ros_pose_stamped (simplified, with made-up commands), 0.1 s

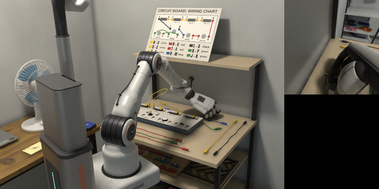R 821 159 749, 50 12 -86, 24 -97 1, 0, tips 24 52 154, 26 78 156, 9 64 89, -14 60 79, -31 60 72. Camera -537 -967 1519, 56 75 -34, 79 -61 -5
pose: {position: {x: 0.8214, y: 0.1592, z: 0.7488}, orientation: {x: -0.957, y: -0.117, z: -0.263, w: 0.029}}
gripper: {position: 0.0000}
thumb: {thumb_x: 0.0244, thumb_y: 0.0525, thumb_z: 0.1539}
index: {index_x: 0.0261, index_y: 0.0782, index_z: 0.1558}
middle: {middle_x: 0.0091, middle_y: 0.0639, middle_z: 0.0886}
ring: {ring_x: -0.0142, ring_y: 0.0602, ring_z: 0.0793}
little: {little_x: -0.0310, little_y: 0.0598, little_z: 0.0720}

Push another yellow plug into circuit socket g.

pose: {position: {x: 0.8186, y: 0.1516, z: 0.7483}, orientation: {x: -0.948, y: -0.195, z: -0.246, w: 0.051}}
gripper: {position: 0.0005}
thumb: {thumb_x: 0.0258, thumb_y: 0.0654, thumb_z: 0.1480}
index: {index_x: 0.0285, index_y: 0.0660, index_z: 0.1490}
middle: {middle_x: 0.0091, middle_y: 0.0641, middle_z: 0.0885}
ring: {ring_x: -0.0144, ring_y: 0.0608, ring_z: 0.0790}
little: {little_x: -0.0304, little_y: 0.0597, little_z: 0.0718}
